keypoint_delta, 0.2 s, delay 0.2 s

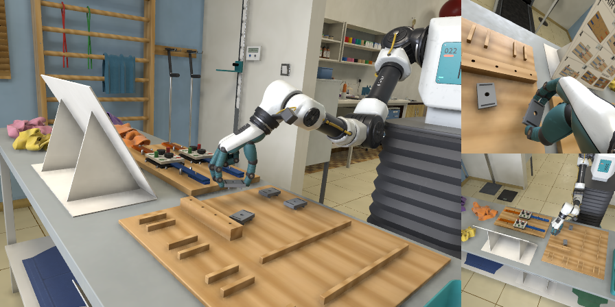R 25 251 750, 0 100 0, -98 0 -19, 45, tips 15 16 125, 24 76 126, 6 76 125, -10 41 57, -21 41 52. Base. Camera 315, 2 24 97, 100 -7 0

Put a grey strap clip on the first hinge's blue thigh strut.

R496498504485499498515499503t501515498i500492499m500493498r500502499l500501499 B500500500
